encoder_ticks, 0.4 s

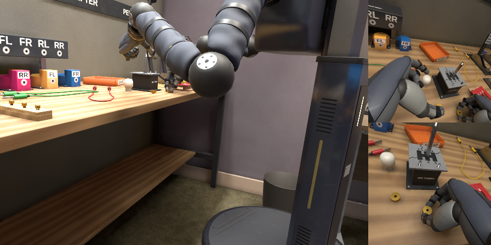R joints 65 5 -94 100 23 -78 110, 461 153 769, 1 35 -94, 100 -3 0, 6, tips 15 32 124, 15 61 125, 6 45 62, -10 43 56, -22 42 51. L joints -19 36 29 130 65 -58 49, 444 304 893, 33 -75 -58, -91 -41 0, 53, tips 15 0 124, 15 -93 125, 6 -43 74, -10 -40 66, -21 -39 59. Torso joints 609. Base. Camera -369 846 882, 71 -67 -22, -67 -74 7
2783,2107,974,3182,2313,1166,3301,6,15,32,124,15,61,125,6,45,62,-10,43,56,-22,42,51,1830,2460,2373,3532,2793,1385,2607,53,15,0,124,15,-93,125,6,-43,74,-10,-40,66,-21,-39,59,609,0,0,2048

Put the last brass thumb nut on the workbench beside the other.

2782,2107,974,3180,2313,1168,3300,0,16,36,123,16,57,124,6,45,62,-10,43,55,-21,41,51,1902,2504,2290,3524,2707,1348,2665,52,15,-1,124,15,-93,125,6,-43,74,-10,-40,66,-21,-40,59,609,0,0,2048
